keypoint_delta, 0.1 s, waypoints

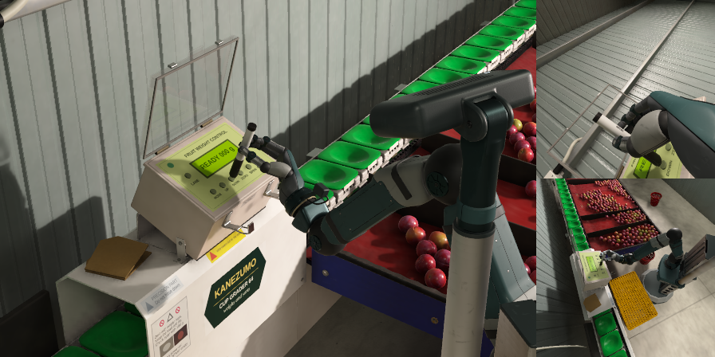R -58 750 1544, -87 -49 6, 17 -17 97, 11, tips 15 34 124, 22 60 125, 4 60 124. Camera 973, -1 47 88, 100 2 0

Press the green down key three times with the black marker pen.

R502489494495511515492515493t501516495i499489496m500494497
